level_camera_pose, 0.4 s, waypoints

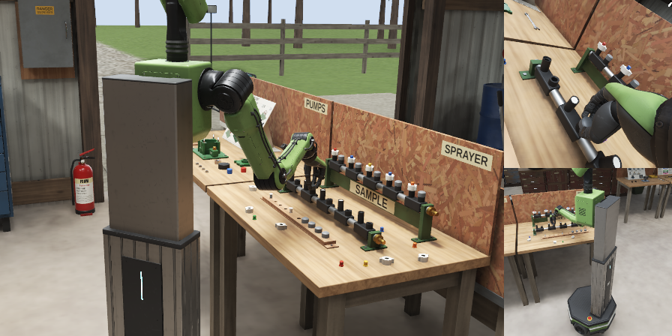R 246 654 2139, 1 100 1, 63 -1 77, 17, tips 15 29 124, 23 60 125, 6 62 125, -10 43 56. Base. Camera 743, 0 27 96, 100 -2 0
R562663785501600501563499577017t500500500i500500500m500500500r500500500 B500500500

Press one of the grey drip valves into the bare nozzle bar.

R562663785500600500563500577018t500498500i500502500m500502500
